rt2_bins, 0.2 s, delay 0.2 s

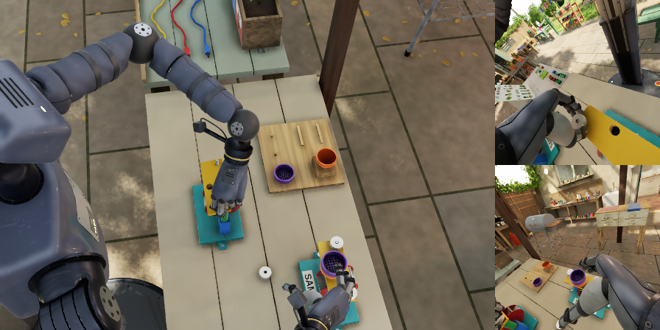R 500 -262 303, 7 76 -64, 100 -9 0, 96, tips 15 -12 123, 21 106 124, 4 106 125, -13 107 122, -28 104 102. L 422 37 178, 1 0 -100, 68 74 1, 21, tips 16 -28 124, 24 -63 125, 6 -66 125, -10 -41 57, -21 -41 52. Base. Camera 189 -553 1403, 23 46 -86, 91 -41 2

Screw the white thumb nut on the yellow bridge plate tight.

0 128 128 128 128 128 128 0 128 128 128 128 128 128 128 128 128 128 128 128 128 128 128 128 129 128 128 127 44 238 128 128 128 128 128 128 128 128 128 128 128 128 128 127 127 128 128 128
